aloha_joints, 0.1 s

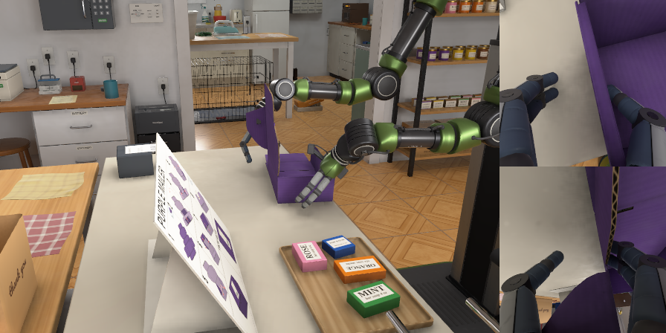R joints 1 22 74 12 -51 -154, 692 -150 58, 12 47 -87, -94 33 5, 55, tips 0 -35 146, 12 35 146, -12 38 147. L joints -4 9 84 42 -77 50, 630 97 26, 62 -11 -78, -40 -90 -18, 62, tips 0 39 145, 12 -41 146, -12 -41 147. Torso joints 612. Base. Camera 1018 1158 545, -20 -91 -36, -98 22 -1
[-0.078, 0.161, 1.469, 0.728, -1.343, 0.872, 0.49, 0.000, 0.039, 0.145, 0.012, -0.041, 0.146, -0.012, -0.041, 0.147, 0.020, 0.380, 1.289, 0.211, -0.897, -2.691, 0.43, 0.000, -0.035, 0.146, 0.012, 0.035, 0.146, -0.012, 0.038, 0.147, 0.612, 0.000, 0.000, 0.000]

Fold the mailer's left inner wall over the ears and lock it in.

[-0.080, 0.162, 1.440, 0.717, -1.339, 0.855, 0.62, 0.000, 0.055, 0.145, 0.012, -0.041, 0.146, -0.012, -0.041, 0.146, 0.023, 0.358, 1.325, 0.213, -0.911, -2.699, 0.40, 0.000, -0.035, 0.146, 0.012, 0.035, 0.146, -0.012, 0.031, 0.147, 0.611, 0.000, 0.000, 0.000]
